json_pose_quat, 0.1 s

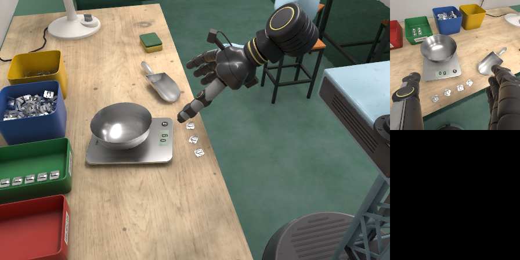R 241 536 144, 31 68 -66, 91 -41 0, 152, tips 0 -93 176, 30 90 178, 0 91 178, -30 90 178. Camera -436 686 653, 72 -16 -68, -22 -98 0
{"arm": {"position": [0.241, 0.536, 0.144], "rotation": [0.222, -0.764, -0.497, -0.345], "gripper": 0.152, "thumb": [0.000, -0.093, 0.176], "index": [0.030, 0.090, 0.178], "middle": [0.000, 0.091, 0.178], "ring": [-0.030, 0.090, 0.178]}}

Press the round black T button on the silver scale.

{"done": true}
